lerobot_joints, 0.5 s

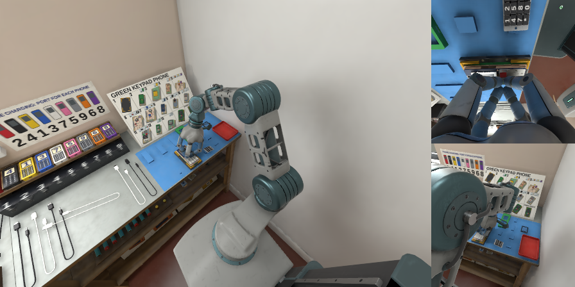R joints 83 -80 29 97 -39 52 -113, 465 -34 53, -6 39 -92, -78 56 28, 7, tips 0 -14 157, 15 0 158, 0 12 157, -12 0 157. Torso joints 480. Base. Camera 4 119 667, 54 -37 -76, -57 -82 0
{"j1.pos": 82.9, "j2.pos": -80.4, "j3.pos": 28.9, "j4.pos": 96.8, "j5.pos": -38.9, "j6.pos": 52.4, "j7.pos": -113.0, "grip.pos": 4, "thumb_x.pos": 0.0, "thumb_y.pos": -14.3, "thumb_z.pos": 157.5, "index_x.pos": 15.1, "index_y.pos": 0.0, "index_z.pos": 158.3, "middle_x.pos": 0.0, "middle_y.pos": 11.9, "middle_z.pos": 156.7, "ring_x.pos": -11.6, "ring_y.pos": 0.0, "ring_z.pos": 157.0, "t1.pos": 480.0, "forward.pos": 0.0, "left.pos": 0.0, "turn_left.pos": 0.0}

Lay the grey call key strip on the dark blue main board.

{"j1.pos": 82.9, "j2.pos": -80.4, "j3.pos": 29.0, "j4.pos": 96.8, "j5.pos": -38.9, "j6.pos": 52.3, "j7.pos": -113.1, "grip.pos": 9, "thumb_x.pos": 0.0, "thumb_y.pos": -17.0, "thumb_z.pos": 157.4, "index_x.pos": 16.6, "index_y.pos": 0.0, "index_z.pos": 157.2, "middle_x.pos": 0.0, "middle_y.pos": 17.0, "middle_z.pos": 157.6, "ring_x.pos": -16.8, "ring_y.pos": 0.0, "ring_z.pos": 156.9, "t1.pos": 479.9, "forward.pos": 0.0, "left.pos": 0.0, "turn_left.pos": 0.0}
